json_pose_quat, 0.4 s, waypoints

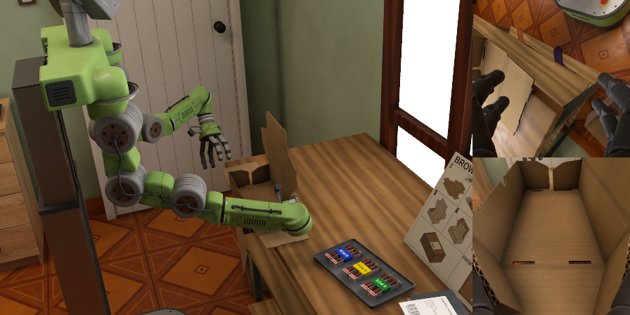R 507 -98 811, -1 91 -41, 100 1 0, 126, tips 19 -87 138, 18 85 139, -18 82 141, -18 -82 142. L 433 320 799, 1 -60 -80, -35 75 -57, 110, tips 18 63 147, 18 -63 146, -18 -63 147, -18 62 147. Base. Camera 39 -1624 1842, 21 86 -46, 96 -28 -8
{"right": {"position": [0.507, -0.098, 0.811], "rotation": [0.386, -0.592, -0.595, -0.383], "gripper": 0.126, "thumb": [0.019, -0.087, 0.138], "index": [0.018, 0.085, 0.139], "middle": [-0.018, 0.082, 0.141], "ring": [-0.018, -0.082, 0.142]}, "left": {"position": [0.433, 0.320, 0.799], "rotation": [0.051, 0.168, -0.933, 0.314], "gripper": 0.110, "thumb": [0.018, 0.063, 0.147], "index": [0.018, -0.063, 0.146], "middle": [-0.018, -0.063, 0.147], "ring": [-0.018, 0.062, 0.147]}, "base": [0.000, 0.000, 0.000]}

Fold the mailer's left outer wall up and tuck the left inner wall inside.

{"right": {"position": [0.507, -0.098, 0.810], "rotation": [0.386, -0.591, -0.597, -0.382], "thumb": [0.019, -0.088, 0.138], "index": [0.018, 0.088, 0.138], "middle": [-0.018, 0.083, 0.140], "ring": [-0.018, -0.083, 0.141]}, "left": {"position": [0.422, 0.347, 0.762], "rotation": [-0.014, 0.069, -0.954, 0.291], "gripper": 0.111, "thumb": [0.018, 0.064, 0.147], "index": [0.018, -0.064, 0.147], "middle": [-0.018, -0.062, 0.147]}, "base": [0.000, 0.000, -0.001]}
